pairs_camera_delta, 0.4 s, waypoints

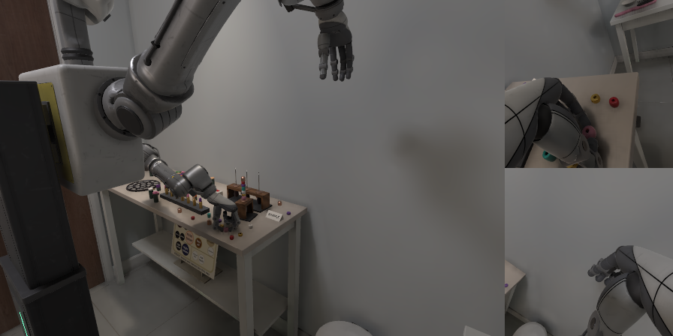R 210 -251 723, 2 96 27, 62 -23 75, 104, tips 9 -10 133, 25 112 135, 7 113 135, -11 113 131. L -98 236 997, 1 99 10, -100 1 5, 6, tips 17 -35 121, 18 -66 122, 7 -47 73, -11 -45 65. Base. Camera 1298, -2 -96 -27

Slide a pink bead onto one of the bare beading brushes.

R: position x=+0 y=+0 z=+0 rotation rx=+0.0 ry=+0.0 rz=-0.1 | L: position x=+0 y=-155 z=+4 rotation rx=-0.3 ry=-10.2 rz=-3.1 grip=-2 thumb thumb_x=+0 thumb_y=-2 thumb_z=+0 index index_x=+0 index_y=+2 index_z=+0 middle middle_x=+0 middle_y=+0 middle_z=+0 ring ring_x=+0 ring_y=+0 ring_z=+0 | base forward=+0 left=+0 turn_left=+0.0
